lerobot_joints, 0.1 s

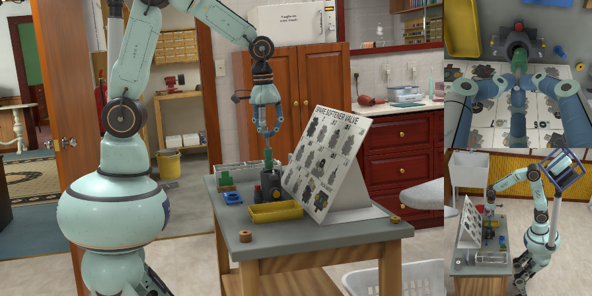R joints 7 7 116 2 50 -71, 392 -50 214, 0 0 -100, 46 89 0, 4, tips 0 -11 144, 8 5 143, -7 5 143. Torso joints 278. Base. Camera 99 -1384 449, 11 97 -19, 99 -13 -9
{"j1.pos": 7.3, "j2.pos": 6.6, "j3.pos": 115.6, "j4.pos": 1.5, "j5.pos": 49.9, "j6.pos": -71.2, "grip.pos": 3, "thumb_x.pos": 0.0, "thumb_y.pos": -11.4, "thumb_z.pos": 144.0, "index_x.pos": 8.0, "index_y.pos": 5.0, "index_z.pos": 142.9, "middle_x.pos": -7.3, "middle_y.pos": 4.6, "middle_z.pos": 143.2, "t1.pos": 278.3, "forward.pos": 0.0, "left.pos": 0.0, "turn_left.pos": 0.0}

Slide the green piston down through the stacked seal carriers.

{"j1.pos": 7.3, "j2.pos": 6.6, "j3.pos": 115.5, "j4.pos": 1.5, "j5.pos": 50.1, "j6.pos": -71.1, "grip.pos": 4, "thumb_x.pos": 0.0, "thumb_y.pos": 5.5, "thumb_z.pos": 133.9, "index_x.pos": -11.2, "index_y.pos": -6.2, "index_z.pos": 128.1, "middle_x.pos": 12.5, "middle_y.pos": -7.2, "middle_z.pos": 127.8, "t1.pos": 278.4, "forward.pos": -0.1, "left.pos": 0.0, "turn_left.pos": 0.0}
